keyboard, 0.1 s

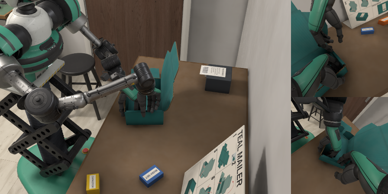R -20 763 860, -4 98 -21, 19 21 96, 32, tips 15 34 124, 22 82 128, 3 80 130, -12 61 122, -27 62 109. L -90 830 917, -18 94 -27, -95 -10 29, 22, tips 16 -29 124, 21 -65 126, 4 -65 126, -12 -66 121, -27 -68 109. Base. Camera 861, -1 63 78, 100 2 0

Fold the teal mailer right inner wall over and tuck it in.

R> r1 index -1 -7 0 middle 0 -5 -1 L> x1
